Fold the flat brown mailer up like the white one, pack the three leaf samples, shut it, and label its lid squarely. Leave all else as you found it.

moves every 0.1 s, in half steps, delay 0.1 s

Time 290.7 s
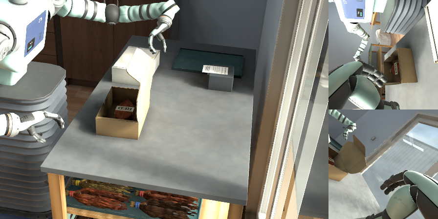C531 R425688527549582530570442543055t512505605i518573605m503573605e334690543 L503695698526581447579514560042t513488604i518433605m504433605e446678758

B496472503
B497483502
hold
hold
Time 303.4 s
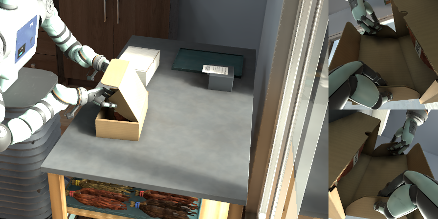C531 R465709610590539482530471591000t512531603i517539604m504542603e382697532 L472709660592539505480536591000t512468603i517460604m504454603e403717744

R488518496509520477500 L489518504498500477500
R490516495509518479500 L489518504498500479500
R492512495507514480500 L491516504498498484500
R493512494504510483500t503526487m500494496 L492514501499500485500
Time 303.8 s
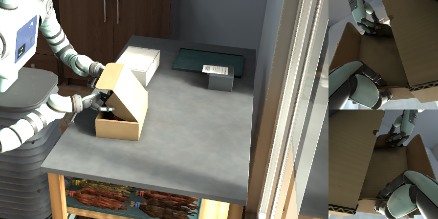C531 R463713609593525473535460584000t510530603i517538603m504543603e369712543 L470712660597525504486540591000t512468603i517460604m504453604e393720745

R494508496502506489500 L494512500499500487500
R494506496501502491500t503520492i498484490m500494497 L494510500501500491500
R497502497500502494500t501508498i500495497m500498499 L496506500500500496500
R497500499t501500500i500501500m501500500
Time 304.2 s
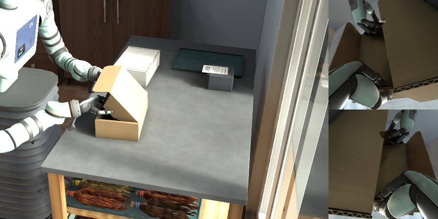C531 R462715608594518471534455583000t510529603i517537603m504544603e362717548 L469714660598517504489541590000t511468603i517460604m504453604e386723743

R494496500t500500499i500502500m500501500
R491494504t500499499i499503500m500502500 Lt509473485i498523485m500502499
R475492507t500499499i500503500m500503500
R458490514t501496500i500509501m500507501
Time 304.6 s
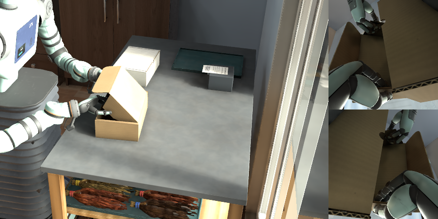C531 R461715609594517470535455583003t509526603i517539603m504545603e361717549 L469714660599517504489541590000t512468603i517460604m504453604e386723742

R445488519t502490500i500518502m500513501
R442486511501500502500t504486500i500520502m500515501e464496495
R467486465507502512500t503489500i500516501m500512501e474474465
R500488421511504524500t501497501i500509501e489450438
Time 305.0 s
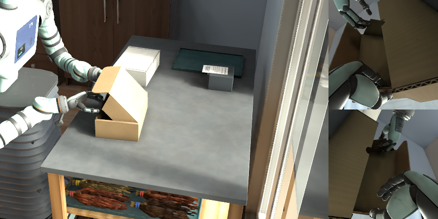C531 R450713610593520470536455582030t512515604i518557605m504558604e353717549 L469714660599517504490542590000t512468603i517460604m504453604e386723742

R521484410513506527500e514438430
R536480420513508529500t500501500i500504500m500503500
R550476436514508531500t500494500i500508500m500508500
R561472451515508533500t500488500i500513500m500513500
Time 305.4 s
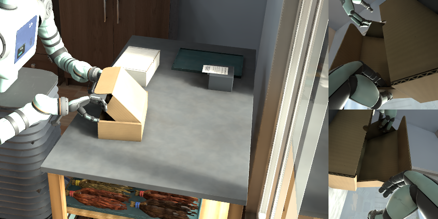C531 R455710592585542469549456576037t513514604i518564605m504564605e355705535 L469714660599517504489541590000t512468603i517460604m504452604e386723742

R561468464515508535500
R554464479515508535500e583434470
R539458502517506532500e584442485
R528452522517506532500
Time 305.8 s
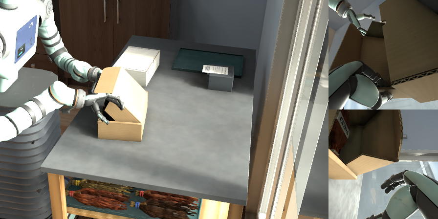C531 R468704585570565471563462568060t512503604i518576606m504575605e372691526 L469714660599517504489541590000t512468603i517460604m504452604e386723742

R523450532515506535500
R522448535515506535500
R518450536515506533500
R515452539517506532500
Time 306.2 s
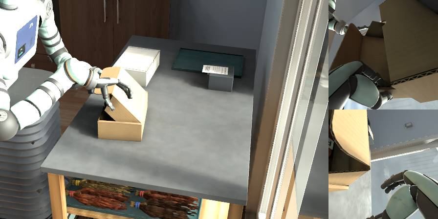C531 R472694592550583477575472560061t513502604i518576606m504576605e391681527 L469714660599517504489541590000t512468603i517460604m504452604e386723742

R506460549517506532500
R492472563514506531500
R477486579513506529500
R468498589513506529500
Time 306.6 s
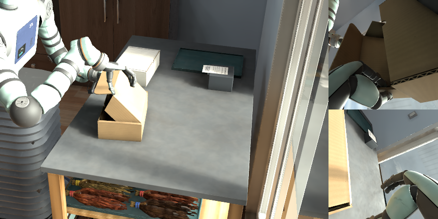C531 R472688604528595485583484554061t513502604i518576606m504576605e407673534 L469714660599517504489541590000t512468603i517460604m504452604e386723742

R462502596513506529500
R459504595514504527500
R464508584513504523500
R471514569510504522500
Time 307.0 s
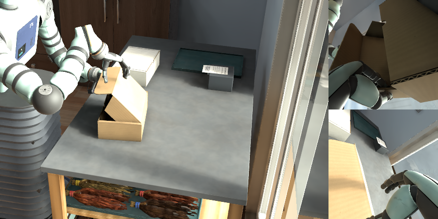C531 R464689624507600494587496549061t513502604i518576606m504576605e421669546 L469714660599517504489541590000t512468603i517460604m504452604e386723742

R480524544508502514500
R490530523505502507500 Lt510473485i498524484
R495518508
hold
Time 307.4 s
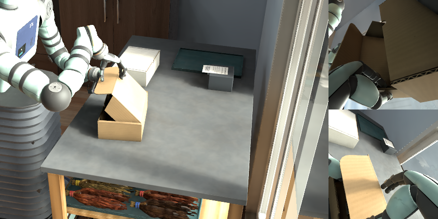C531 R460695633498600499588502547061t513502604i518576605m504576605e425671553 L469714660599517504489541590000t512468603i517460604m504452604e386723742

hold
hold
Le521490511
Le554474531
R498500501 Lt510476488i498522486m500502500e576460537
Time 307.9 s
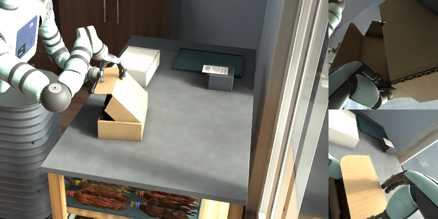C531 R460695633498600499588502547062t513502604i517577605m504576605e425672553 L469714660598517504489541590000t512468603i517460604m504452604e387722744

Lt510482492i498518489m499499501e584454534
Lt510479489i498520487m499500500e585450527
Lt510474486i498523485m500503499e568456517
L500498500t509472485
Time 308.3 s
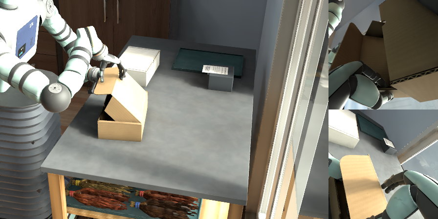C531 R460695633498600499588502547062t513502604i517577605m504576605e425672553 L469714660599516504489541590000t513469603i518461604m503451604e404712751

Lt509475487i498521486m500502499
Lt510472485i498523484m500503498
Ri501499499 L500498500
Lt508478490i498519489m500502500
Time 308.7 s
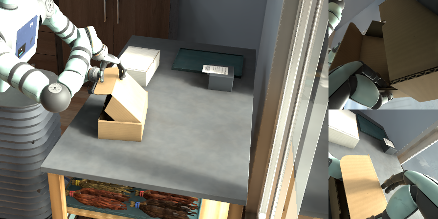C531 R460695633498600499588502547062t513502604i518577605m504576605e425672553 L469714660599517504489541590000t512469603i517461604m503451604e408710752

Ri501499500 L498498501t504491497i499508496m500501500
Lt500501500i500499500m500499500
L496496500i500499500m500499500
L491496499t501501500i501499500m500498500
Ri500499500 L476494499t501502500i500498500m500497500e496502501
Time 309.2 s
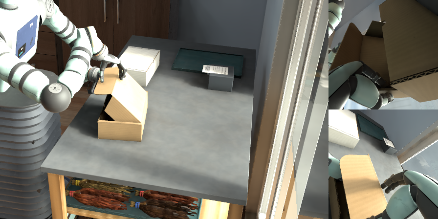C531 R460695633498600499588502547062t512502604i518576605m504576605e425672553 L469714660598517504489541590004t511471603i517459604m503450604e408710752

L459490499t501504500i500495500m500495500
Ri499499500 L443488496t501511500i500484500m500489500
L437486498t501518500i500482501m500485501
L463484531495490498500t501523500i501478501m500483501
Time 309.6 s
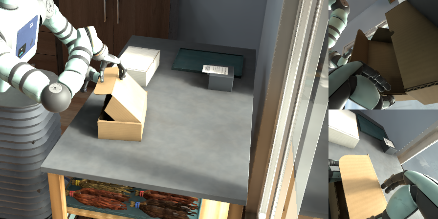C531 R460695633498600499588502547061t512502604i518576605m504576605e425672553 L459713660598517504489541590019t512478604i517450605m503443604e404711753

L499482571492478497500t500520501i501478501m500481501e465488533
L521484582489474500500t500517500i500478500m500481500e472482534
L530486574489476504500t500515499i500479499m500481500e480484525
Ri500499501 L539490547489482515500t500511499i500484498
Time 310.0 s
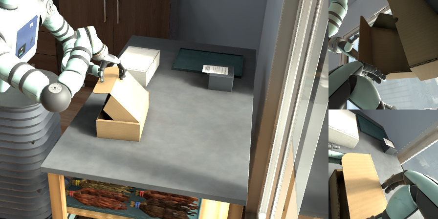C531 R460695633498600499588502547062t513502604i517577605m504576605e425672553 L460710675597518517476547585068t513501604i518422606m503420606e397710759

L547494516488490524500i500491498
L551496500487496528500i500498499
L553498493487498533500
L552498491485500534500e549492483
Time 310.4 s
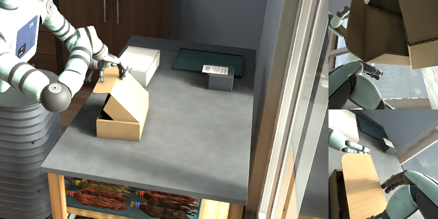C531 R460695633498600499588502547062t513502604i517577606m504576605e425672553 L470710679590537521462549579081t513510603i518413605m503410606e399708759

Ri500498500 L551498489485500534500e554486486
L552498491487500533500
L552500491487500533500
R497498499i501498500 L552500491485500534500
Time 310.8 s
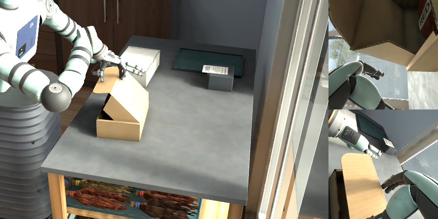C531 R460695633498600499588502547062t513502604i517577606m504576605e425672553 L482711676578561516450545574081t513510603i518414605m503410606e410706756

L555500492486500535500
L554500490488500535500
L550500490487502533500
L539498485491506531500
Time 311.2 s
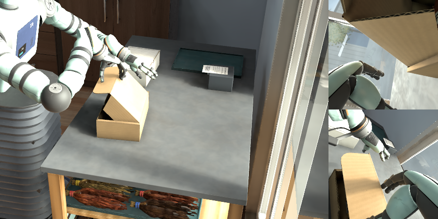C531 R460695633498600499588502547062t513502604i518576605m504576605e425672553 L494713674559580509439538569081t513510603i518414605m503410606e421701752

L526498479494512530500
L513500473497520527500e543452494
L503500469500526523500
L498498467503528525500
